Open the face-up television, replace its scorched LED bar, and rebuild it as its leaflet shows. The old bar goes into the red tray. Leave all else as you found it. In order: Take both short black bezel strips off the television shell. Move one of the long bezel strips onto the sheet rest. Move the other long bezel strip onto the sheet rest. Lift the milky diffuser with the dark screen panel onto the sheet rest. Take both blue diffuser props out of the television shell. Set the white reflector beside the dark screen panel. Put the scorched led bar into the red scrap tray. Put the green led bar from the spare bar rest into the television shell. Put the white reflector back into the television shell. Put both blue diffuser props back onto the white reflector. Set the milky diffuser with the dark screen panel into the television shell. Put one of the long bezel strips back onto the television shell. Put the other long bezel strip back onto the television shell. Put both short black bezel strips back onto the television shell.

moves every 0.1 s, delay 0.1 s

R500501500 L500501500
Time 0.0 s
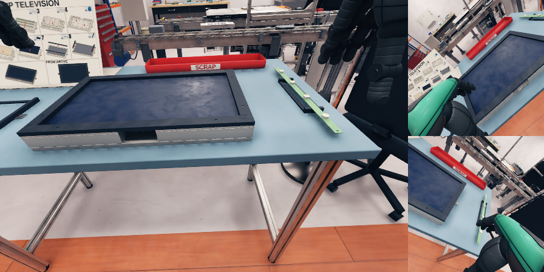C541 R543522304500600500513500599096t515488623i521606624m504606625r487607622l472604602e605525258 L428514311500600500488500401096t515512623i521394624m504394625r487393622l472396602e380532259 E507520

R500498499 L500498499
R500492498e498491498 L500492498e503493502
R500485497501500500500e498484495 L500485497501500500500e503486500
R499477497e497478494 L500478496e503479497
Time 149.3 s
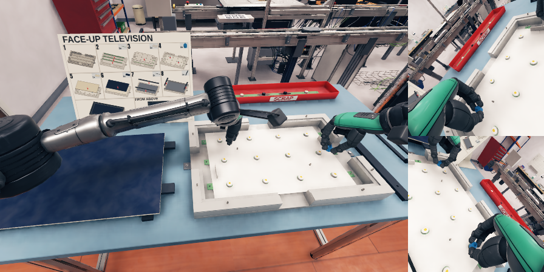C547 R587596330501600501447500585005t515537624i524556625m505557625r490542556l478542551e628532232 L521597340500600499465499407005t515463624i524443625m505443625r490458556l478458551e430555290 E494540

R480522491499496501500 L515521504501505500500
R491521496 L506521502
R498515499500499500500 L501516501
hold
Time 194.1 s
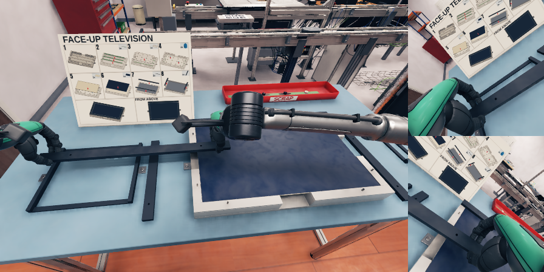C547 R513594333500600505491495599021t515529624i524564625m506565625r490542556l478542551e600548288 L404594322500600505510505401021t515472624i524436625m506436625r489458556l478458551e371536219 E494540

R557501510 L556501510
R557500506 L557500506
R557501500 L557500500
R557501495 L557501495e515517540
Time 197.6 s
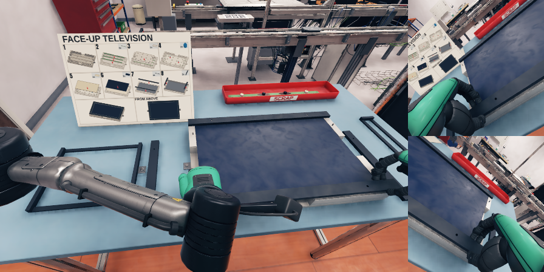C547 R611599304500600505492495599021t515529624i524564625m506565625r490542556l478542551e618522199 L502599294500600505510505401021t515472624i524436625m506436625r489458556l478458551e423557288 E494540

R501504500 L499504499e500491503
Le500494502
hold
hold
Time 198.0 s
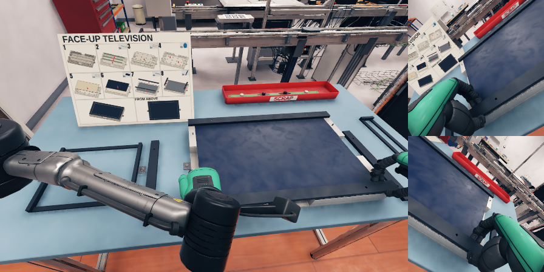C547 R611600304500600505492495599021t515528624i523564625m506565625r490542556l478542551e619523199 L502600294500600505510505401021t516472624i524436625m506436625r489458556l478458551e423555288 E494540

hold
R501503500 L499503500e499496501
R501504500 L499505500e500493502
R501505500 L500506500e500491503
R501505500 L500506500e500491503
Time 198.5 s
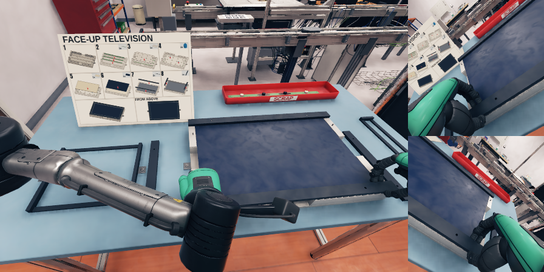C547 R611600304500600505492495599021t515528624i523564625m506565625r490542556l478542551e619523199 L502601294500600505510505401021t516472624i524436625m506436625r489458556l478458551e423553289 E494540

R500504500
hold
hold
R501502500t500512497i500494498m500494498 L499502500500500500500t501488497i499506498m500505498r500499500e500495501
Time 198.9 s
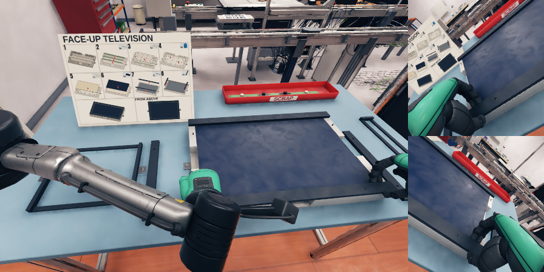C547 R611601304500600506492494599021t515528624i523564625m506564625r490542556l478542551e619523200 L503602294500600505510505401021t515472624i524436625m506436625r489458556l478458551e423551290 E494540

R501501500t500504499i500498499m500498499 L499501500t500496499i499502499m500502499r500499500e500491502
R501500500t500499500i500501500m500501500 Lt500501500i500499500m500499500r500501500e501489502
Rt500499500i499501500m500501500 L500500500t500501500i500499500m500499500r500501500
R500500500t500498500i499502500m500502500 Lt500502500i500498500m500498500e501492502
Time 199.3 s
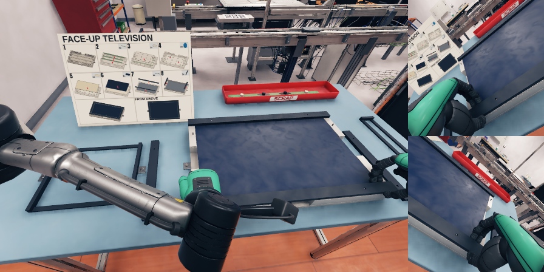C547 R611601304500600505492495600024t515527624i524566625m507566625r490542556l478542551e619523199 L502602294500600505510505401024t516474624i524435625m506435625r490458556l478458551e424548290 E494540

Rt499498500i500502500m500502500 L500500500t500502500i500497500m500498500
Rt500494500i500506500m500506500r500499501l500499501 Lt500505500i500494500m500494500r500500501l500501501
R500500500t500495500r501497503l500500503 L500500500t499506500i500494500m500494500r500501504l500500503
Rr500498506l500499504 Lt499504500i500495500m500495500l500501504
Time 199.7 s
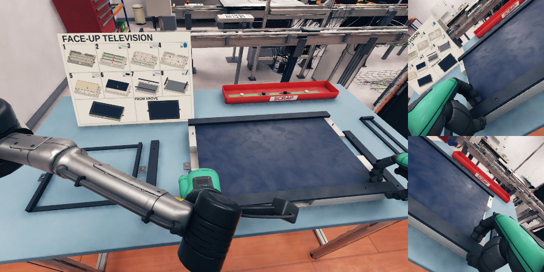C547 R612600303500600505492495600032t515523624i523570625m507570625r490542557l478541552e619523199 L502601294500600505510505401031t516477624i524431625m506431625r490458557l478459552e424547290 E494540

Ri501502500m500502500l501497504 Lr500501507l501502506
Rr500500503l501498505
Rr500500502 Lr500500504l501500502
Rr500500502 Lr500500502l500500502
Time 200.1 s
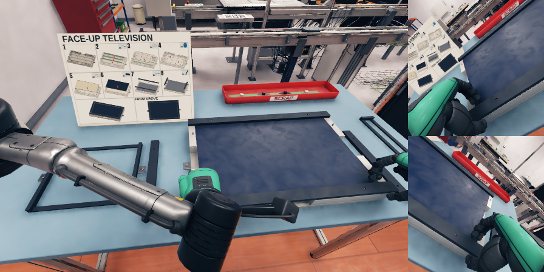C547 R612600303500600505492495600037t515521624i524573625m507573625r490540562l478539556e619523199 L502601294500600505510505401038t515480624i524427625m506427625r490460564l478460557e424547290 E494540

Rr500500502l500500502
R499501500r500500502
Rr500500502 Lr500500501l501501501
hold
R499502500
hold
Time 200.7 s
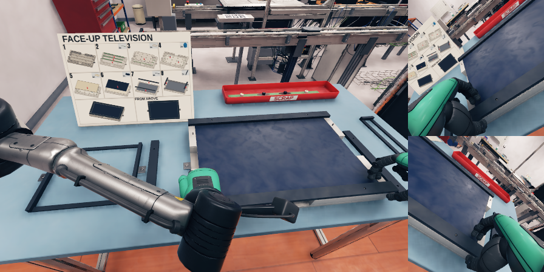C547 R611600303500600505492495600037t515521624i524573625m507573625r490540565l478539560e619523199 L502601294500600505510505401038t515480624i524427625m506427625r490460566l479461560e424547290 E494540

hold
R500486500t500499500i500501500 L499487500m500499500e500486501
R501474502500498500500 L498475502500501500500e496479501
R504478510500492500500 L492479510500508500500
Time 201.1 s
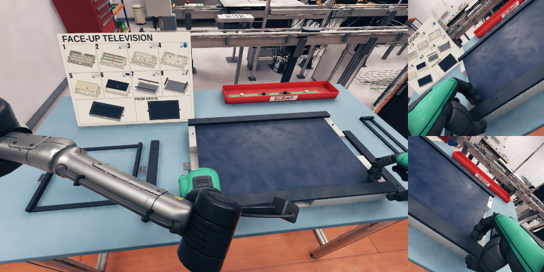C547 R611598303500600505492495600037t515521624i524573625m507573625r490540566l478539560e618522198 L502599294500600505510504401038t515480624i524427625m506427625r490460566l479461560e424545290 E494540

R506492518499486500500 L486492517499515501500
R507499524500482499500 L482499522499518501500
R508501524500481499500 L482501523500518500500
R508501522500481500500 L482501521500519500500
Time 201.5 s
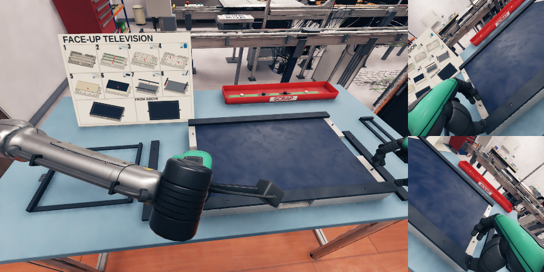C547 R614593310500600505475495597038t515520624i524574625m507573625r490540566l478539560e621526204 L498593300500600504493504400038t515480624i524427625m506426625r490460566l479461560e412539286 E494540

R508501520499481500500 L483500518500519500500
R508501519500481499500 L483500517499519500500e468491475
R508501518500481499500 L482501517499518500500e472492475
R509501517500481499500 L482501516499518500500e475494476
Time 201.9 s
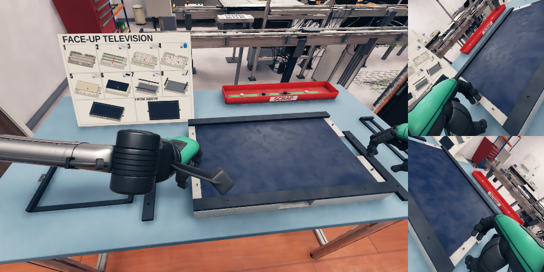C547 R617592320499600504446496584038t515520624i524574625m507573625r490540566l478539560e626533219 L489593309501600503463503407038t515480624i524427625m506426625r490460566l479461560e394536274 E494540

R509501516500481499500 L483502514500519500500e480495478
R509502513499481499500 L483502512500519500500
R509501512499481499500 L483500511500519500500
R509501510500481499500 L483501509499519500500
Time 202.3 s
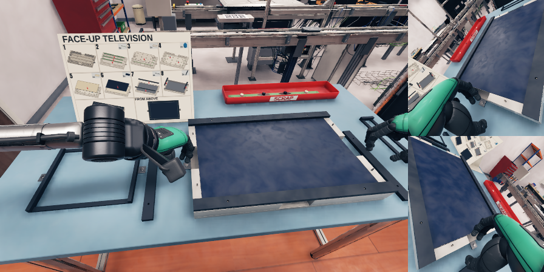C547 R621593325499600503425497566039t515520624i524574625m507573625r490540566l478539560e628535231 L482593315501600503440503420038t515480624i524427625m506426625r490460566l479461560e386534265 E494540

R509501509500481499500 L484501507499519501500
R509501507499481499500 L484501506499518501500
R509501505499481499500 L484501504499519500500
R509501504500482500500 L484501503500519500500
